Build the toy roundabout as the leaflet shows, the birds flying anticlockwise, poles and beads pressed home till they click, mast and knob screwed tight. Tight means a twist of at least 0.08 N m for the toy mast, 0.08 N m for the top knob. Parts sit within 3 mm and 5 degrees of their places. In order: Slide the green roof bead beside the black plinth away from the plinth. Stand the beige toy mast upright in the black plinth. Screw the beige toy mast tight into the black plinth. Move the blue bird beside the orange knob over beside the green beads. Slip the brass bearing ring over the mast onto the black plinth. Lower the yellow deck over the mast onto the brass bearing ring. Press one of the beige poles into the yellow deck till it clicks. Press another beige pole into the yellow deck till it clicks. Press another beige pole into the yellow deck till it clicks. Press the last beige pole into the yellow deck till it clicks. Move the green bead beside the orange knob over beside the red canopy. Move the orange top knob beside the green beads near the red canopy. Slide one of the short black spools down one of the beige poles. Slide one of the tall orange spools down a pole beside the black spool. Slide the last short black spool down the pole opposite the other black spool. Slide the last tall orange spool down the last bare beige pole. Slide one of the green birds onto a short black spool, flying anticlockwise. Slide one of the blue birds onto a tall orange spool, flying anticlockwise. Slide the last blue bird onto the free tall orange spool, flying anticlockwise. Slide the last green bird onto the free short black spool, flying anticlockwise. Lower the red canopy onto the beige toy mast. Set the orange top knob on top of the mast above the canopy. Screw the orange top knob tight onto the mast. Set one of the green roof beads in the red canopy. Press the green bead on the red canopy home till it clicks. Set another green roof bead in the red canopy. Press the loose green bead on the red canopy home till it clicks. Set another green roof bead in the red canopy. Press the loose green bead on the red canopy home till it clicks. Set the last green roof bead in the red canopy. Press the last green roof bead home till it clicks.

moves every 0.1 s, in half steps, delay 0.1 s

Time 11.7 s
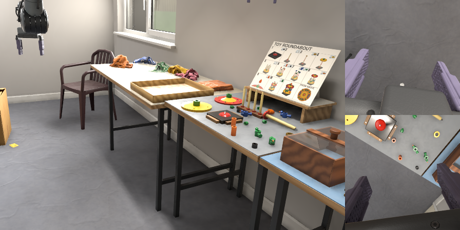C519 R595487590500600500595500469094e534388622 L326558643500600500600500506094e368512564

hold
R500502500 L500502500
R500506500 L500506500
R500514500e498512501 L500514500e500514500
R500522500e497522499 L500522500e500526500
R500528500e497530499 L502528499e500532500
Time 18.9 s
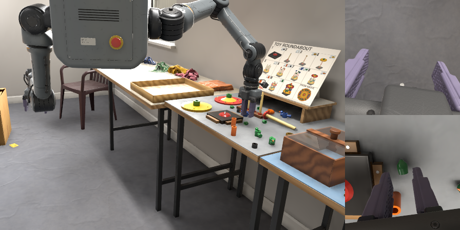C519 R595612591500600500564500423030e552489620 L319638655488597520599511507094e368593564

hold
R500504500
R500526500500498500500
R500550500500496500500
R500552500
R499542498500498500500
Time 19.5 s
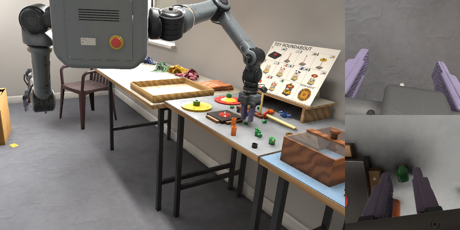C519 R595619591500600500565500424030e554493620 L319638655488597520599511507094e368593564

R500522500
hold
hold
R500500500500500500470
hold
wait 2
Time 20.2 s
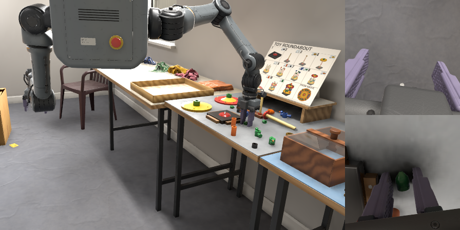C519 R595623591500600500566500425028e555497619 L319638655488597520599511507094e368593564

hold
hold
R500498500500498500500
R504488500504492498500
R509478500507484496500
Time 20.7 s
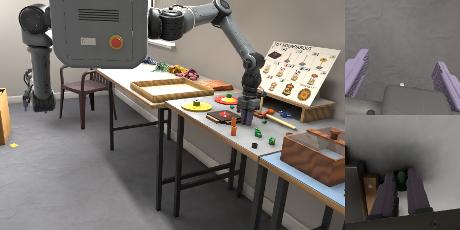C519 R596622591501600501568500426017e555496619 L319638655488597520599511507094e368593564

R515482499512478493500
R517490498515474494500
R519496497514472492500
R518498500516470492500
R517498498515470490500e527504474
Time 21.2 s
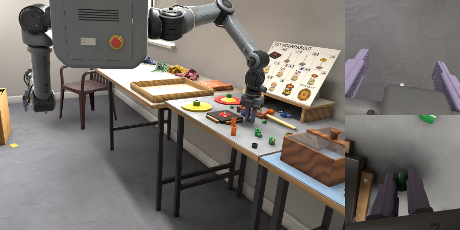C519 R600619590505599515584504446017e559497616 L319638655488597520599511507094e368593564

R517498498515472490500e525504475
R515498499515474490500
R515498499512478489500
R511498499509484491500
R506500499506488494500
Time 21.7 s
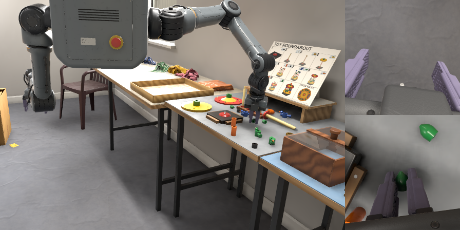C519 R604618590509596527594501465017e564499611 L319638654488597520599511507094e368593564

R504500500
hold
hold
hold
R498510501
R500518500
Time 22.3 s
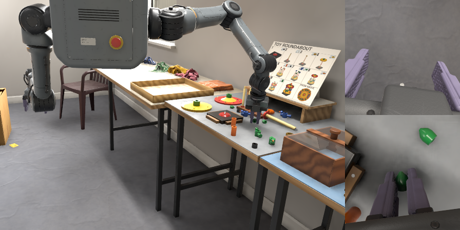C519 R605619590510595529595500469017e566500609 L319638655488597520599511507094e368593564

R499516498
R500510500500500500516
R500506500
R500502500
hold
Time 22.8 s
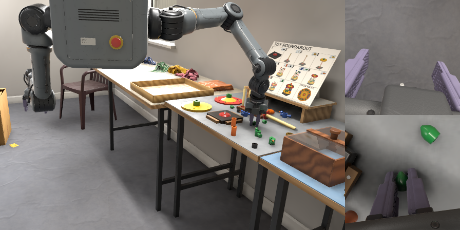C519 R605622590510595529595500469017e567501608 L319638655488597520599511507094e368593564

hold
hold
R500496500
R500470491501504502500
R499446485500508504500
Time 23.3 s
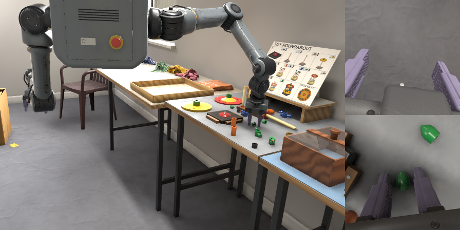C519 R604621590510595529595500468033e566500609 L319638655488597520599511507094e368593564

R507450487503518510500
R513466495505528513500
R519484497504532516500
R520494503505532518500
R518500504505534518500
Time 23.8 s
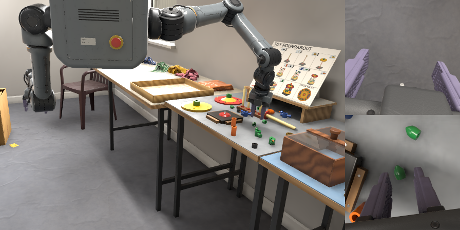C519 R607611587506595531585512448033e568495606 L319638655488597520599511507094e368593564

R520500503504534516500
R520500503502532517500
R519500506502532517500
R521500505502532517500
R521498505502532517500
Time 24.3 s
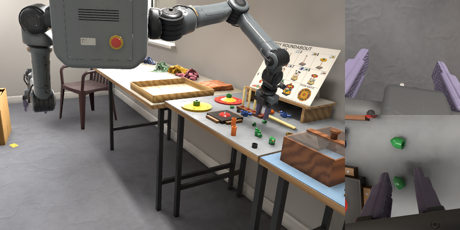C519 R613611589500595533561526425033e572495599 L319638655488597520599511507094e368593564

R520498503502532517500
R519500506502532517500
R518500504500534518500
R519500506500534518503
R519500506500532518500
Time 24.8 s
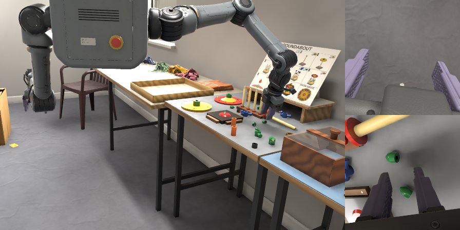C519 R618611590495594535530535411033e576495592 L319638655488597520599511507094e368593564

R519500506500532518500
R520498503499532519500
R520498503499532519500
R520498503499532519500
R519500506499532519500
